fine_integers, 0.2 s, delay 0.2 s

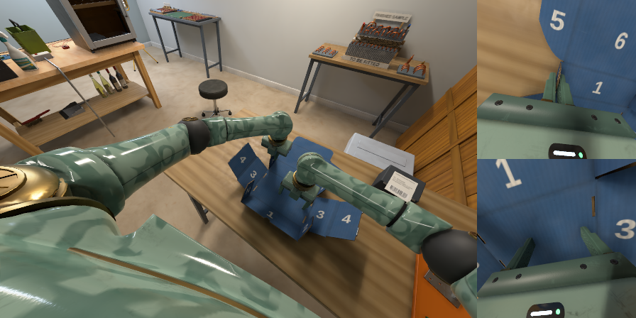R 457 -27 15, 1 0 -100, -19 -98 0, 90. L 599 104 47, 17 -3 -98, -13 -99 1, 6. Base. Camera 123 35 593, 56 29 -78, 46 -89 0
45707,-2655,1480,31271,-2970,94,9026,59858,10356,4677,31062,-1970,2758,559,0,0,0

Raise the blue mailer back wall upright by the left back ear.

45514,-2824,340,31227,-2854,0,9047,59818,10568,4779,31085,-1973,2749,245,6,2,0
